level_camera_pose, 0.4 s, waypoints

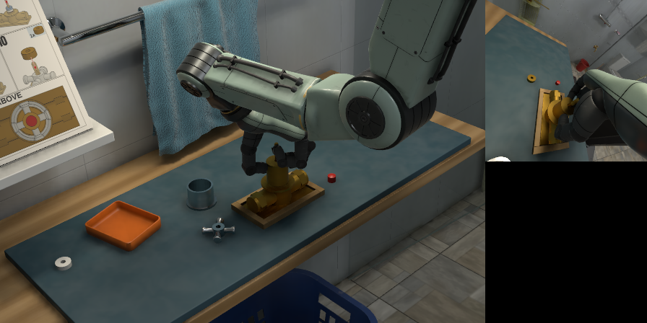R 25 728 1127, 0 100 0, 97 0 25, 21, tips 22 27 129, 23 83 131, 8 52 89, -13 49 79. Camera 814, -3 53 85, 100 6 0
R506682532500600500597500525021t500500500i500500500m500500500r500500500

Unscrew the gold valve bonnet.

R506682532500600500592500539004t502516495i503485494m500499493r500500494
